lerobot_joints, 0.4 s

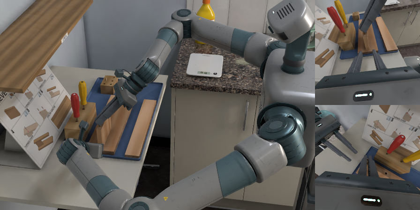R joints 93 32 -99 114 -133 59 70, 700 -24 140, 63 33 -70, 46 -89 -1, 6. L joints 65 36 -66 82 -67 60 -57, 695 60 84, 4 -82 -57, -100 -4 0, 40. Torso joints 739. Base. Camera 201 1258 1136, 17 -81 -56, -98 -21 0
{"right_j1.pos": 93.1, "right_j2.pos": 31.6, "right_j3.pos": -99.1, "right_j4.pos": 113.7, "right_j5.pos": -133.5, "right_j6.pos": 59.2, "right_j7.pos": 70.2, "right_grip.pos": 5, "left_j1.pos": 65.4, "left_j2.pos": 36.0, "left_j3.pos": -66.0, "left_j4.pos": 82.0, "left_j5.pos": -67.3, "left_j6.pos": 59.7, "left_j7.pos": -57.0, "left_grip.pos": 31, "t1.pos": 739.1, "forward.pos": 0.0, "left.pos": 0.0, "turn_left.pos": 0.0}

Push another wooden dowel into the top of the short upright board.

{"right_j1.pos": 92.9, "right_j2.pos": 31.7, "right_j3.pos": -99.3, "right_j4.pos": 113.5, "right_j5.pos": -133.4, "right_j6.pos": 58.6, "right_j7.pos": 70.3, "right_grip.pos": 13, "left_j1.pos": 65.3, "left_j2.pos": 35.9, "left_j3.pos": -66.0, "left_j4.pos": 82.0, "left_j5.pos": -67.3, "left_j6.pos": 59.7, "left_j7.pos": -57.1, "left_grip.pos": 31, "t1.pos": 739.0, "forward.pos": 0.0, "left.pos": 0.2, "turn_left.pos": 0.0}
